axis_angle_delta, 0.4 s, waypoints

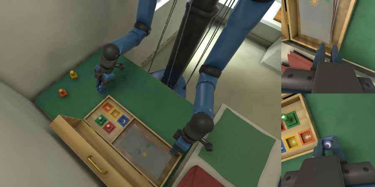R 560 -162 108, 42 -8 -90, -18 -98 1, 22. L 569 323 94, 37 0 -93, -93 1 -37, 18. Base. Camera 757 223 804, -39 -25 -89, -63 78 6

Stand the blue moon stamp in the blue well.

right position: 3.3 15.3 -0.1; rotation: 0.00 0.00 1.00 5.9; gripper: 0.0
left position: 0.0 0.0 0.0
base: 0.0 0.0 0.0
